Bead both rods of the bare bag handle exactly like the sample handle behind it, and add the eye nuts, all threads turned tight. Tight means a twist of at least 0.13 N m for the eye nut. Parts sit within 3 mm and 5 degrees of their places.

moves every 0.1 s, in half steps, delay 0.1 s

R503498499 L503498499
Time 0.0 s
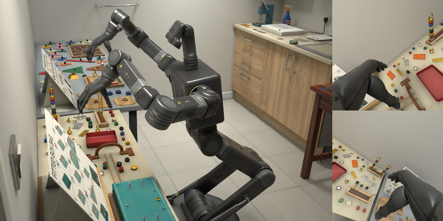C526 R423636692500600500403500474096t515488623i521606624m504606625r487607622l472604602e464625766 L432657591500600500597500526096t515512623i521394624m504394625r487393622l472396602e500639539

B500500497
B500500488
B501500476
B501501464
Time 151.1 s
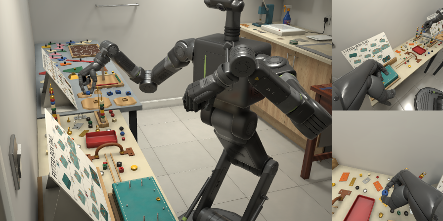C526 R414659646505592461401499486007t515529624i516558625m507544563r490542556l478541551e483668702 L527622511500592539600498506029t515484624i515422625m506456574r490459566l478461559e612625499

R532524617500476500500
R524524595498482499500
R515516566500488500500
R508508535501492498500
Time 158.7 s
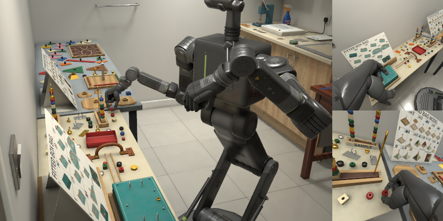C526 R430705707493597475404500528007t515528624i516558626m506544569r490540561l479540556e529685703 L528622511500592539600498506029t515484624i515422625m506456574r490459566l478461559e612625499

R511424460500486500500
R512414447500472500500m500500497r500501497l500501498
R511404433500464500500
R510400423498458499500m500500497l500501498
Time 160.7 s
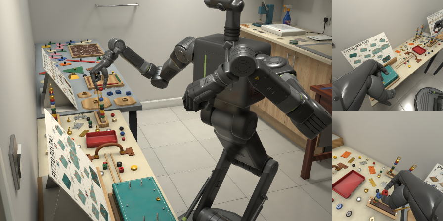C526 R423665670508597476405500468008t515528624i516558626m506545563r490542556l478542551e497667715 L527622511500592539600498506029t515484624i515422625m506456574r490459566l478461559e612625499

R502506489
R501508494
R501512498
R501514498
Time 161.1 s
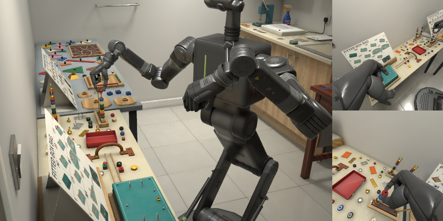C526 R423667668508597476405500468008t515528624i516558626m506545563r490542556l478542551e498668715 L527622511500592539600498506029t515484624i515422625m506456574r490459566l478461559e612625499

R501518498
R501522498
R500526500
R500520500
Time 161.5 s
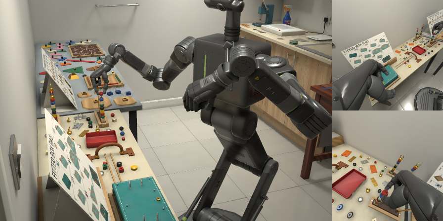C526 R423672668508597476405500468008t515528624i516558626m506545563r490542556l478542551e500670714 L527622511500592539600498506029t515484624i515422625m506456574r490459566l478461559e612625499

hold
hold
hold
R501498498t500512497i502489496r500501500
R501500498t500504499i501496499
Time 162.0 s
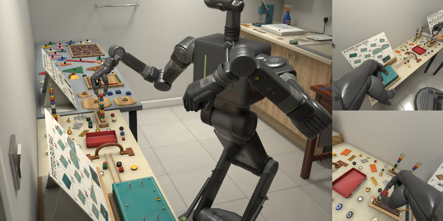C526 R423673669508597476405500468008t515528624i516558626m506545563r490542556l478542551e501670714 L527622511500592539600498506029t515484624i515422625m506456574r490459566l478461559e612625499

Rt500499500i500501500r500499500
R501502498t500499500i500501500r500499500
Rt500498500i499502500
R501498498t500498500i499502500
